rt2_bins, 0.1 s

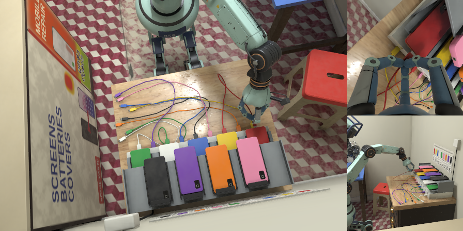R 645 205 84, 51 -10 -85, 28 -92 28, 0, tips 0 -11 133, 7 2 132, -6 3 134. Base. Camera 867 -42 1054, -28 -2 -96, 17 98 -7

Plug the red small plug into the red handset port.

0 129 127 128 128 128 128 255 128 128 128 128 128 128 128 128 128 128 128 128
